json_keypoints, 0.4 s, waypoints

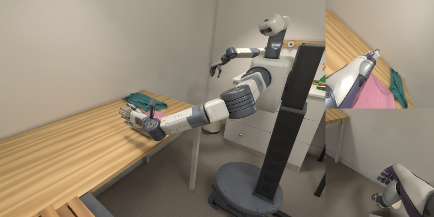R 479 -329 914, 0 0 -100, 100 -9 0, 44, tips 15 17 124, 21 76 126, 4 77 125, -12 77 122, -28 78 109. L 487 568 918, 50 -86 -14, -86 -51 1, 30, tips 55 -104 74, 27 -144 97, 4 -153 102, -17 -142 101, -40 -123 85. Base. Camera -100 1161 1315, 55 -72 -42, -79 -61 1
{"right": {"points": [478.8, -328.6, 1034.3, 446.9, -325.7, 914.3, 510.7, -331.4, 914.3], "thumb": [15.1, 17.2, 124.3], "index": [20.8, 76.0, 125.6], "middle": [3.9, 76.6, 125.3], "ring": [-12.3, 76.9, 121.5], "little": [-27.9, 78.3, 109.3]}, "left": {"points": [427.5, 670.7, 934.8, 465.9, 555.6, 918.1, 508.7, 580.7, 917.5], "thumb": [55.2, -103.8, 74.1], "index": [27.0, -143.7, 96.8], "middle": [4.3, -153.2, 101.9], "ring": [-17.2, -141.9, 101.3], "little": [-40.0, -123.3, 84.7]}, "base": [0.0, 0.0, 0.000]}

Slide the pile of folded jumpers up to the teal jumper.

{"right": {"points": [478.8, -328.5, 1034.2, 446.8, -325.6, 914.2, 510.8, -331.3, 914.2], "thumb": [15.2, 17.0, 124.3], "index": [20.7, 76.0, 125.6], "ring": [-12.2, 76.9, 121.5], "little": [-27.9, 78.5, 109.3]}, "left": {"points": [429.9, 677.5, 881.4, 461.7, 559.3, 879.0, 505.5, 581.3, 876.1], "thumb": [54.7, -104.2, 74.1], "index": [27.1, -143.2, 97.3], "middle": [4.3, -153.3, 101.8], "ring": [-17.4, -144.4, 97.8], "little": [-40.2, -123.5, 85.0]}}
